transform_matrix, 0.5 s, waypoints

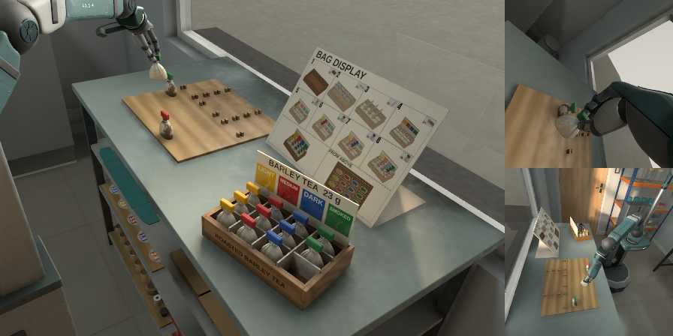R 491 -626 177, -9 -31 -95, 80 -58 12, 7, tips 15 35 125, 22 58 126, 4 56 126. Base. Camera -649 -78 642, 63 -53 -57, -62 -79 5
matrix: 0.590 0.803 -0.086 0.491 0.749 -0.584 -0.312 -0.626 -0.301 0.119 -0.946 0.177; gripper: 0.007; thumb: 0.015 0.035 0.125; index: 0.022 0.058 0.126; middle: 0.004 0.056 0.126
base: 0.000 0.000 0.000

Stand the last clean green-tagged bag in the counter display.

matrix: 0.591 0.802 -0.088 0.491 0.748 -0.586 -0.312 -0.625 -0.301 0.119 -0.946 0.177; gripper: 0.000; thumb: 0.016 0.045 0.122; index: 0.021 0.054 0.124; middle: 0.004 0.052 0.125
base: -0.032 0.001 -0.058
